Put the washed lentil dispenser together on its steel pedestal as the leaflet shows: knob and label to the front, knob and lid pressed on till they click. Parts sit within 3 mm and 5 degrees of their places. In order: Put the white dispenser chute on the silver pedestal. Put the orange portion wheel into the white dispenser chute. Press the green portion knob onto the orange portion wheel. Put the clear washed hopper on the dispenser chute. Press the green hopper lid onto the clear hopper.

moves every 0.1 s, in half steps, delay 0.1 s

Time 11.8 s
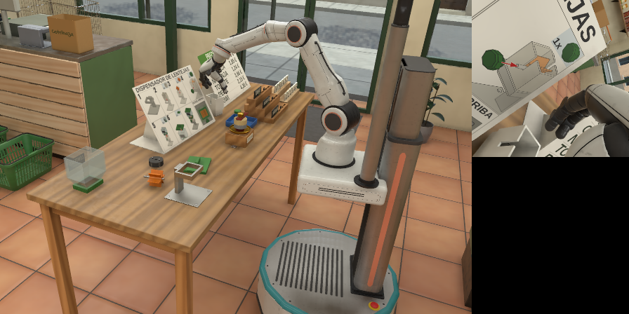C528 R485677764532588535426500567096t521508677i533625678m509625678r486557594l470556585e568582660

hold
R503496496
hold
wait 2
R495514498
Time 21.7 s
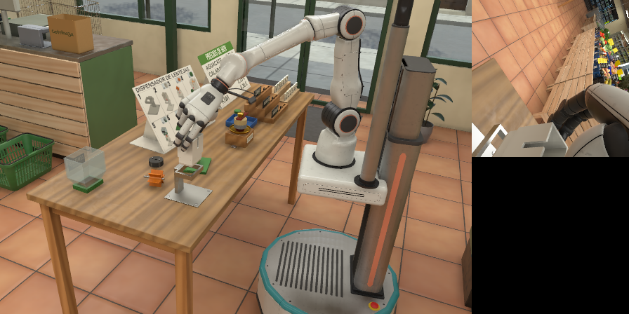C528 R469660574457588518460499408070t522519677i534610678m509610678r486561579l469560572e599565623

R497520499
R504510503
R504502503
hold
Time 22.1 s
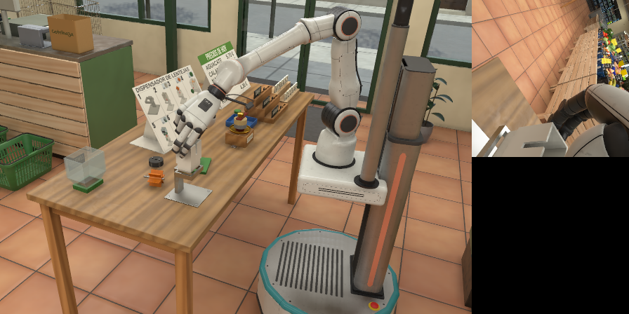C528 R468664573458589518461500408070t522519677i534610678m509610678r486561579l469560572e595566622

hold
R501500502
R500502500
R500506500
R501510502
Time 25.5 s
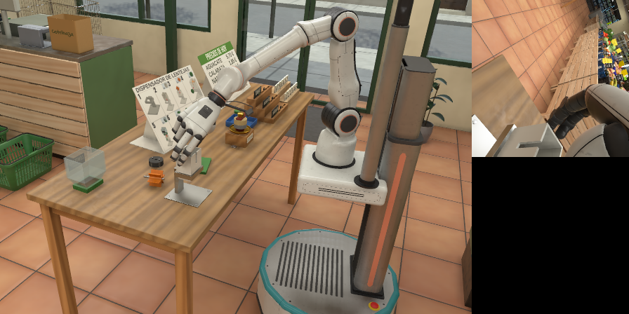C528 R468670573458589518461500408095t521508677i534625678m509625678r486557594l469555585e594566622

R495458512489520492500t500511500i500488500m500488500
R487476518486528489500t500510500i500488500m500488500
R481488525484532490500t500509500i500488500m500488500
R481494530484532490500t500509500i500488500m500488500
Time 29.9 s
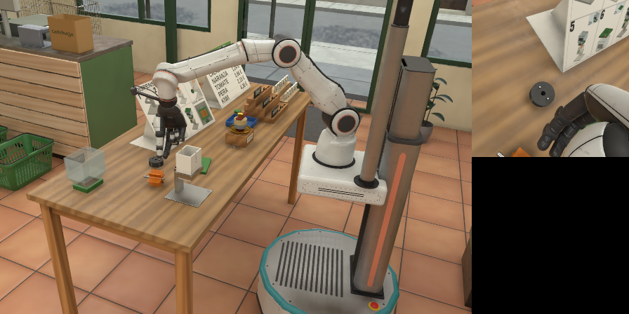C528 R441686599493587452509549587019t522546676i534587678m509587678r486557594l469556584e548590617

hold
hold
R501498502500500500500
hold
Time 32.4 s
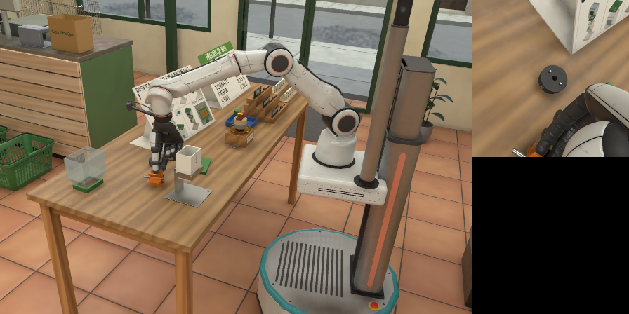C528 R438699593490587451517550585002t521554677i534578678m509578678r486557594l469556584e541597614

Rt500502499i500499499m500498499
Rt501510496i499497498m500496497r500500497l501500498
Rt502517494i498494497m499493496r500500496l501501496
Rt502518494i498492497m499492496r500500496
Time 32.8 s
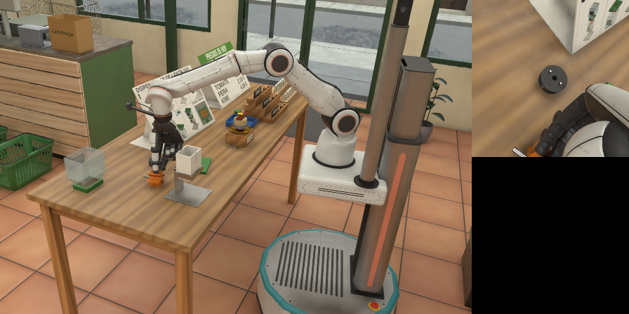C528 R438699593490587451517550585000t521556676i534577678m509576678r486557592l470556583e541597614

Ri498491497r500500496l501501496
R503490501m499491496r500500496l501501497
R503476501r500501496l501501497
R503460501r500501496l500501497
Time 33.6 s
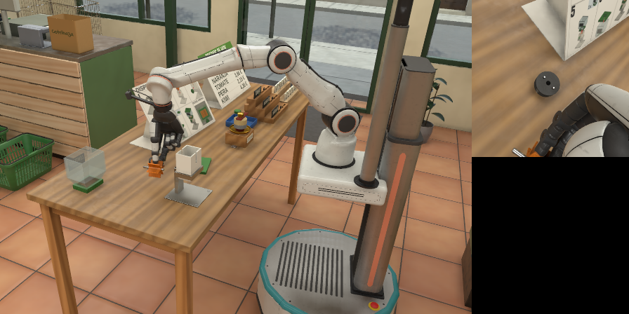C528 R438687593490587451517550585000t521557676i534576678m508576678r486559583l470558575e544594614

R501478502
R503494501r499502498
hold
hold
R502490504503492501500
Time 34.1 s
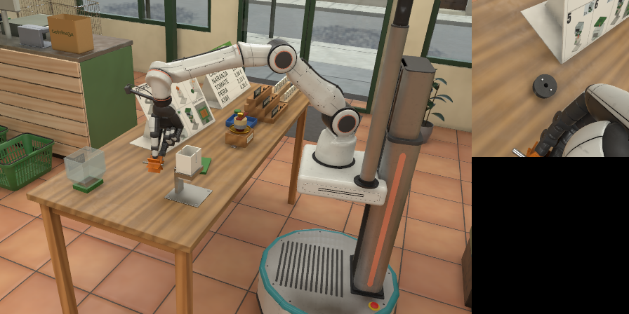C528 R438684593490587451517550585000t521557676i534576678m508576678r485560580l469559573e544594614

R501480506504484500500
R501468506507478501500
R501462506507472501500
R506454504508468503500
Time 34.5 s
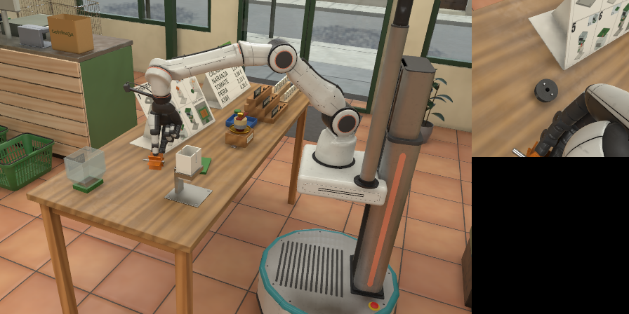C528 R438680594495588453508547588000t521557676i534576678m508576678r485560580l469559573e544593614

R511450504508466503500
R513450500505464502500
R514452497505464502500
R517452494504464503500
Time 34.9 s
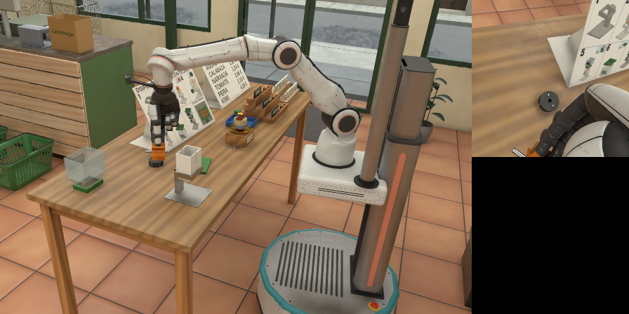C528 R440670595506590457484543589000t521557676i534576678m508576678r485560580l469559573e548590614

R521452489502464504500
R525456487502464504500
R524458486502464504500
R524460486502464504500
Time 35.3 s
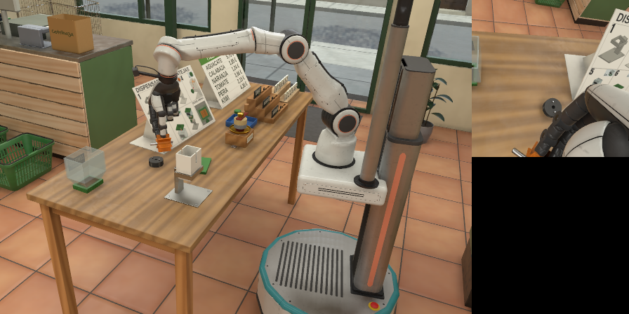C528 R444661593515591463459540582000t521557676i534576678m508576678r485560580l469559573e554584614

R526464485500464504500
R528466484498464505500
R526470485498464505500
R525472483498466505500
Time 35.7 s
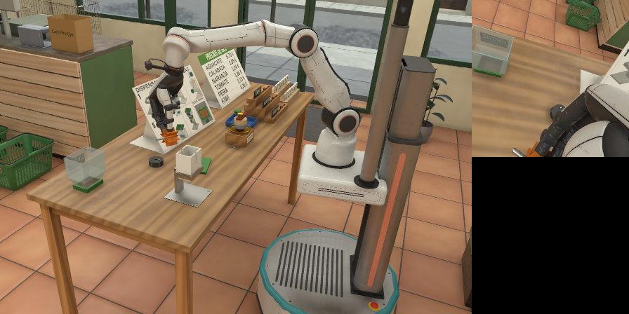C528 R449654590522592468440539570000t521557676i534576678m508576678r485560580l469559573e561579615

R525474483498466505500
R525476483497464508500
R525480483497466508500
R523482484496466506500
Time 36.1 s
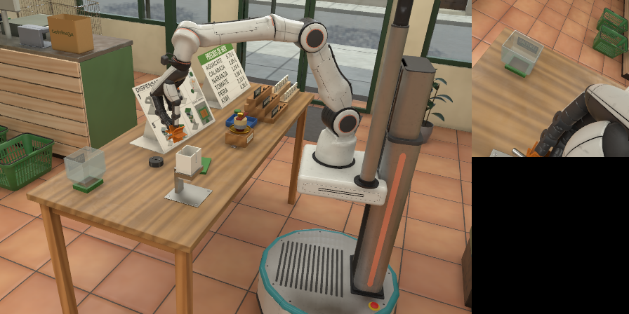C528 R455648585526593474419536547000t521557676i534576678m508576678r485560580l469559573e569575616

R523482484496464506500
R522484486496464509500
R522486486496466509500
R520488487496466509500
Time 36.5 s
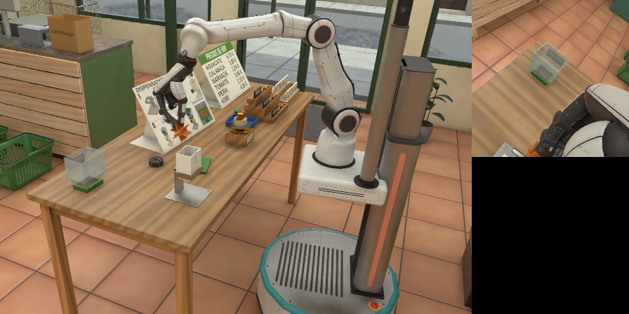C528 R459645582528594479409533526000t521557676i534576678m508576678r485560580l469559573e575572618

R520490487496466509500
R520492487496466509500
R519492488496466509500
R518494491496464509500
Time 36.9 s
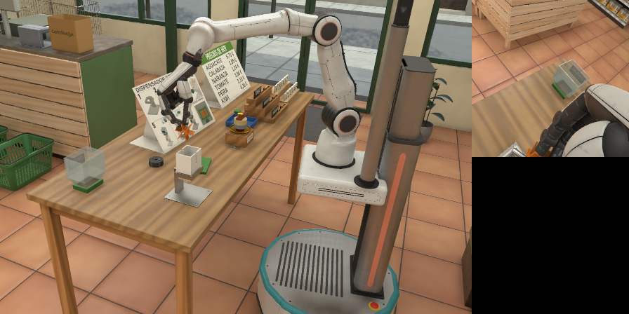C528 R463644579526595484404527500000t521557676i534576678m508576678r485560580l469559573e580570619

R516496492496466509500
R514496493495466512500
R514498493495466512500
R514500493495466512500t501516494r500501499
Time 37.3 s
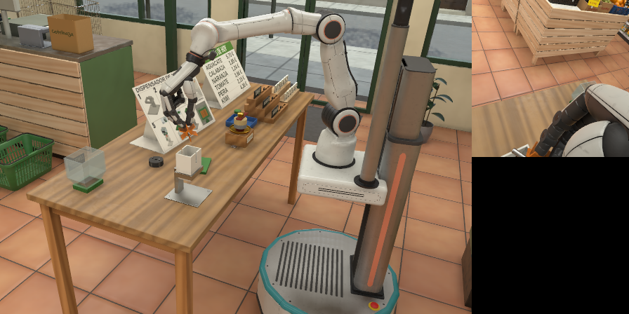C528 R466643576523597489406520473000t521557676i534576678m508576678r485560580l469559573e583569620

R512500494496468511500
R512500496496466511500
R512502496496466511500
R512504496495466512500
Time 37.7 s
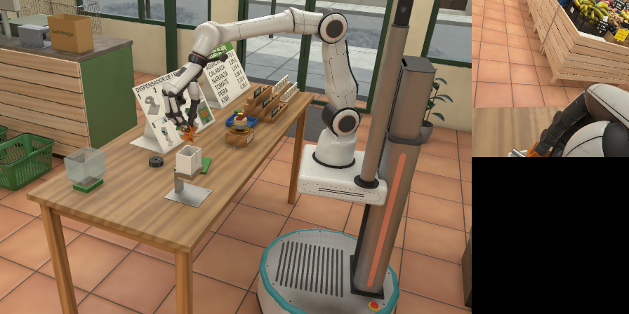C528 R468644575516598492417509446000t521557676i534576678m508576678r486561579l469559572e584568621

R512504496496466513500
R508504498497468513500
R509504500497468513500
R507506501497468513500
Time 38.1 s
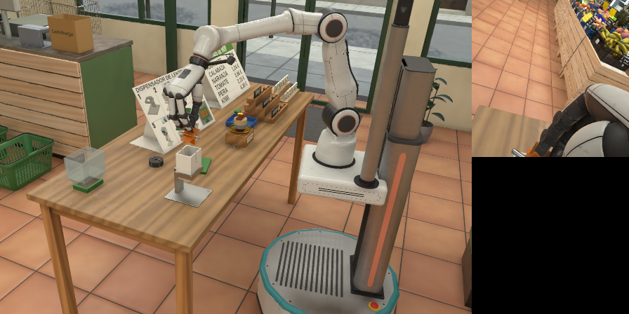C528 R470645574509599493431501428000t521557676i534576678m508576678r486561579l469559572e584568622

R507506501497468513500
R504506500496472511500
R505504502498476510500
R505502502497482508500
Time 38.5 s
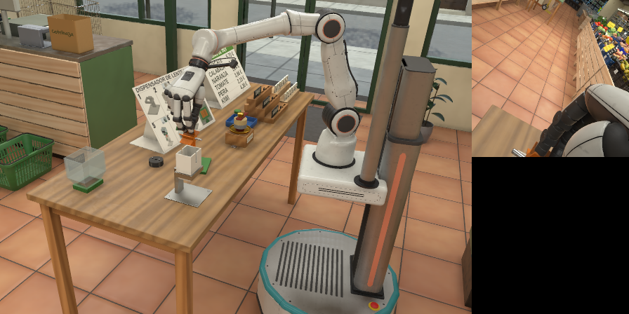C528 R470646573501600493451494413000t521557676i534576678m508576678r486561579l469559572e583568623

R505502502498486505500
R503500501499492503500
hold
hold
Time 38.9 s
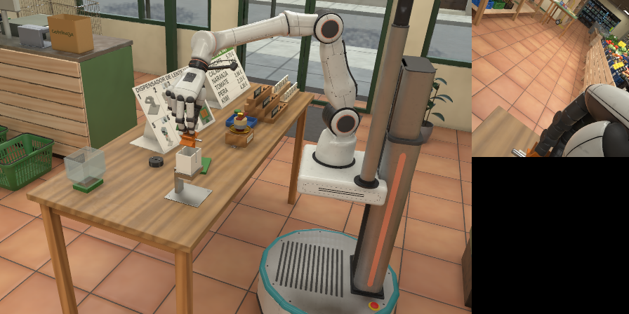C528 R470647573496600491463490407000t521557676i534576678m508576678r486561579l469559572e582569623

hold
R500510500503500496500
R497522499506500495500
R497532499
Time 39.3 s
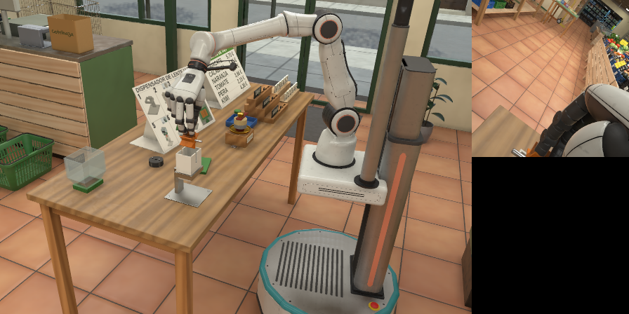C528 R470649573498600493463492407000t521557676i534576678m508576678r486561579l469559572e581569623

R500536500
R504532503
R503520501
R503508501
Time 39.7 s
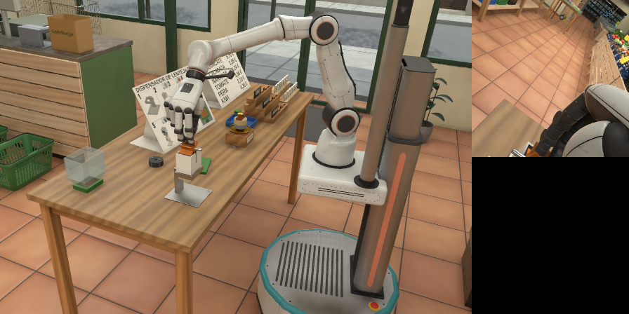C528 R470656573499600494463494407000t521557676i534576678m508576678r486561579l469559572e578570622

hold
hold
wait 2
R504498503
R504502503501500502500
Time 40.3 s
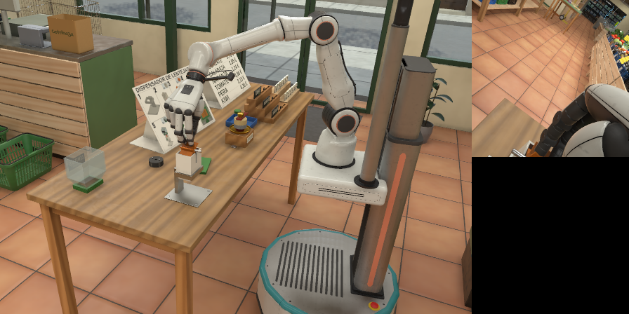C528 R470657573499600494463494407000t521557676i534576678m508576678r486561579l469559572e578570622

R502506504
R503510501
R503518501
R503522501
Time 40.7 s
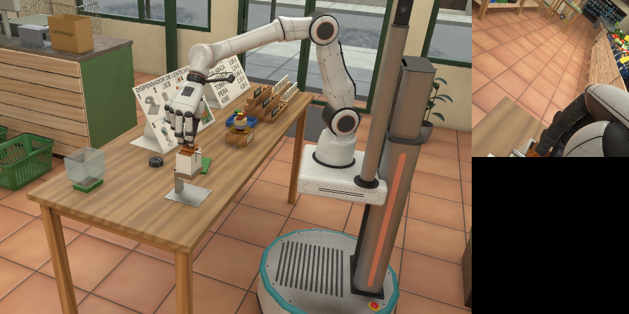C528 R470659573498600494463494407000t521557676i534576678m508576678r486561579l469559572e578570622

R502524504
R502522504
R503522501
R503522501
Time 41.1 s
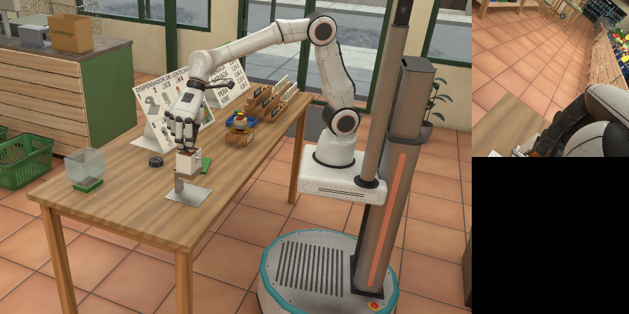C528 R470665573498600494463494407000t521557676i534576678m508576678r486561579l469559572e576571622

R503514501
hold
hold
Rt501512496i498494498m500494497
Rt500504499i499498499m500498499
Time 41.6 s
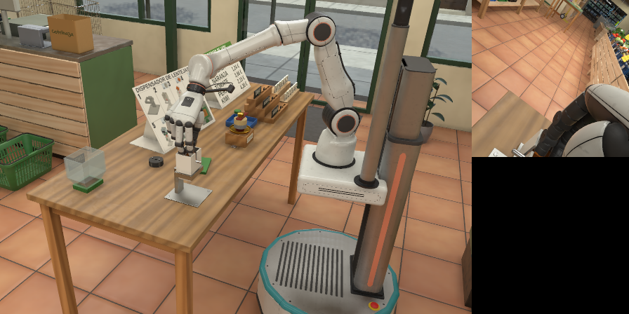C528 R470668573498600494463494407000t521557676i534576678m508575678r486561579l469559572e575571622

Rt500499500i500501500m500501500
Rt500499500
Rt500499500i500502500m500502500
Rt500498500i500502500m500503500
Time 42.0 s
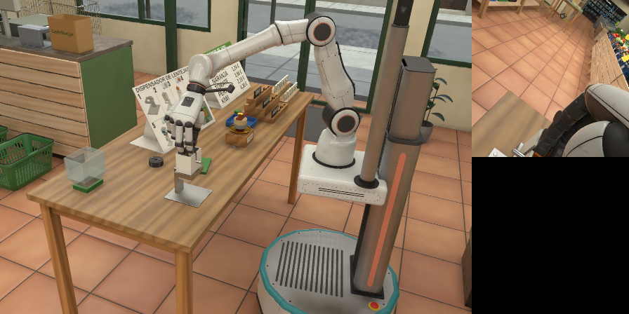C528 R470668573498600494463494407001t521554676i533577678m508576678r486561579l469559572e575571622

Ri500502500
Rm500503500
R503496501t500501500
R503488501
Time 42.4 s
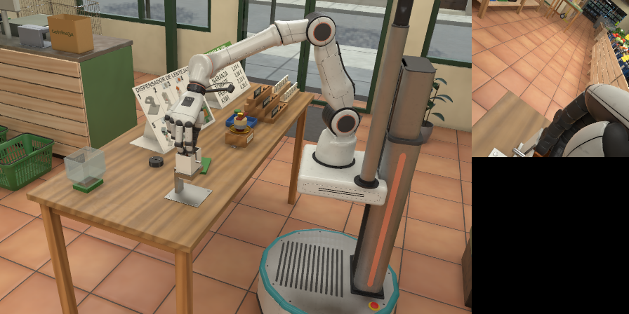C528 R470668573498600494463494407005t521553676i533580678m508578677r486561579l469559572e575571622

R503476501
R501468502t500499500i500501500m500502500r501498503l500498503
R504468503m500501500r501499505l500496504
R504480503r501496507l500497508
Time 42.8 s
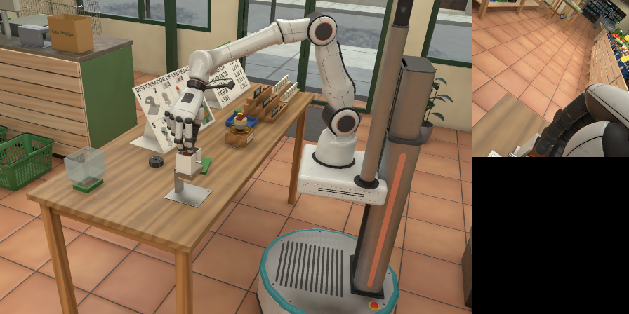C528 R470664573498600494463494407005t521554676i533580678m508580678r486561579l469559572e577571622

Rt501499500r499498509l501499505
Rl501500503
Rr499501505l501500502
Ri500501500r500500502l501500502
